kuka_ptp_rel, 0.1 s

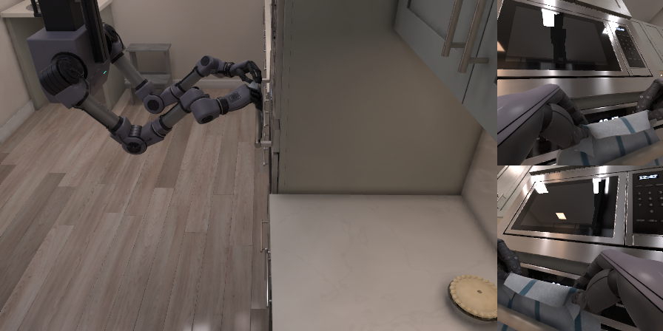R joints 30 -11 101 35 -46 -12, 695 -78 1110, 63 60 -49, 61 1 79, 0, tips 14 37 124, 21 51 126, 5 50 126, -11 47 122, -28 49 109. L joints 31 -6 100 44 -46 -12, 694 86 1110, 58 -67 -45, -61 1 -79, 0, tips 14 -37 124, 21 -51 126, 5 -50 127, -11 -47 122, -28 -48 109. Torso joints 425. Base. Camera 731 -1540 1788, -4 83 -56, 100 4 -1

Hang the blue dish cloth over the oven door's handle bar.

R: PTP_REL {A1 -1.26, A2 0.25, A3 1.12, A4 -0.03, A5 -2.16, A6 0.69}
L: PTP_REL {A1 -1.47, A2 -0.01, A3 1.23, A4 -0.52, A5 -1.60, A6 1.23}
